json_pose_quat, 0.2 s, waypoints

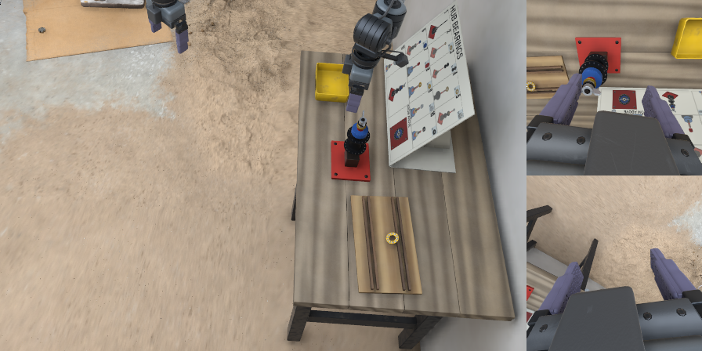R 579 -93 1096, 0 0 -100, 0 -100 0, 94. L 345 354 1061, 0 0 -100, -86 -51 0, 84. Base. Camera 1227 813 2153, -41 -35 -84, -70 72 5
{"right": {"position": [0.579, -0.093, 1.096], "rotation": [0.000, 1.000, 0.000, 0.000], "gripper": 0.094}, "left": {"position": [0.345, 0.354, 1.061], "rotation": [0.002, 0.868, -0.497, 0.000], "gripper": 0.084}, "base": [0.000, 0.000, 0.000]}

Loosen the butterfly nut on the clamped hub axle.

{"left": {"position": [0.348, 0.364, 1.060], "rotation": [0.002, 0.760, -0.650, 0.000], "gripper": 0.057}}
